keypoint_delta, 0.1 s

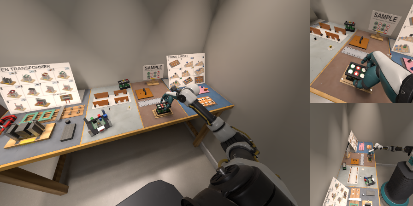R 80 490 524, -44 89 -15, -31 0 95, 41, tips 15 8 125, 15 86 126, 6 43 73, -10 41 63, -22 40 57. Base. Head -30 38. Camera 566, 3 67 74, 100 -4 0

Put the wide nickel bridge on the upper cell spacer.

R500500500501500496499500505t500500500i500500500m500500501r500500502l501499502 B500500500 E500500
